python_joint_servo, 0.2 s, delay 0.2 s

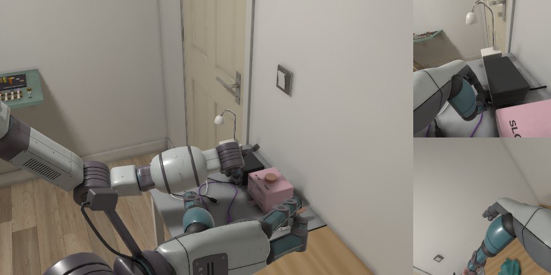R joints 33 68 3 121 -95 44 -101, 628 -307 612, 30 92 -26, 95 -31 2, 119, tips 21 -14 152, 30 130 154, 6 130 155. L joints 41 17 -3 70 -26 -94 113, 763 535 29, 33 16 -93, 42 -91 -1, 0, tips 24 -48 133, 28 -65 135, 9 -54 88. Torso joints 551. Base. Camera 541 -753 994, 8 85 -51, 99 -10 -1
right.servo_j([0.574, 1.186, 0.055, 2.119, -1.655, 0.769, -1.760])
right.gripper.move(0.119)
right.move_thumb(0.021, -0.014, 0.152)
right.move_index(0.030, 0.130, 0.154)
right.move_middle(0.006, 0.130, 0.155)
left.servo_j([0.721, 0.295, -0.045, 1.213, -0.459, -1.648, 1.970])
left.gripper.move(0.000)
left.move_thumb(0.024, -0.048, 0.133)
left.move_index(0.028, -0.065, 0.135)
left.move_middle(0.009, -0.054, 0.088)
torso.move(0.551)
base.move(0.000, 0.000, 0.000)

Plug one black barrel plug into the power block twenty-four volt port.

left.servo_j([0.728, 0.293, -0.044, 1.204, -0.463, -1.651, 1.976])
left.move_thumb(0.024, -0.050, 0.133)
left.move_index(0.028, -0.063, 0.134)
left.move_middle(0.009, -0.054, 0.085)
